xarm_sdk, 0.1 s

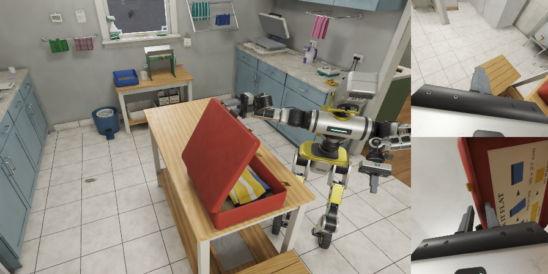R 394 -535 1288, 67 -74 3, 2 -2 -100, 25. L 440 130 1036, 82 1 -58, 1 -100 0, 0. Base. Camera 1387 -281 1818, -78 -28 -56, -34 94 -1
right.set_servo_cartesian([393.8, -534.9, 1288.2, -88.2, 0.3, -138.0])
right.set_gripper_position(196)
left.set_servo_cartesian([440.5, 130.1, 1036.5, -179.9, -54.9, 0.6])
left.set_gripper_position(0)
base.move(0.0, 0.0, 0.0)

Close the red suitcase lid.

right.set_servo_cartesian([390.4, -530.8, 1284.8, -88.8, 0.2, -138.1])
